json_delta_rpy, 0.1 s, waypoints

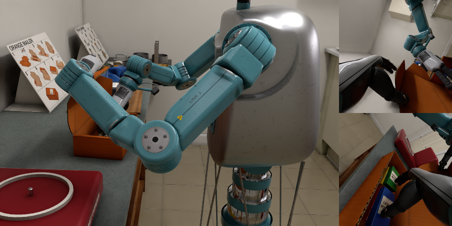R 477 -14 857, 35 -5 -93, 21 98 2, 86, tips 15 -3 125, 21 98 126, 4 98 125. L 526 71 1031, 40 -66 -64, 18 74 -65, 78, tips 15 -1 124, 21 -94 125, 4 -94 125. Base. Camera 157 1103 1317, 10 -94 -33, -99 -12 4

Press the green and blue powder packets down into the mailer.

{"right": {"position": {"x": -0.6, "y": -2.1, "z": -9.4}, "rotation": {"roll": -0.1, "pitch": 1.1, "yaw": 0.1}, "grip": 0.74, "thumb": {"thumb_x": 4.0, "thumb_y": 3.0, "thumb_z": 0.0}, "index": {"index_x": 1.0, "index_y": -4.0, "index_z": 0.0}, "middle": {"middle_x": 0.0, "middle_y": 0.2, "middle_z": 0.0}}, "left": {"position": {"x": 1.0, "y": 0.8, "z": -0.3}, "rotation": {"roll": -0.2, "pitch": 0.1, "yaw": 0.1}, "grip": 0.83, "thumb": {"thumb_x": 0.1, "thumb_y": 1.2, "thumb_z": -0.3}, "index": {"index_x": -0.1, "index_y": 0.1, "index_z": -0.1}, "middle": {"middle_x": 0.0, "middle_y": -0.8, "middle_z": -0.3}}, "base": {"forward": 0.2, "left": 0.3, "turn_left": 0.0}}
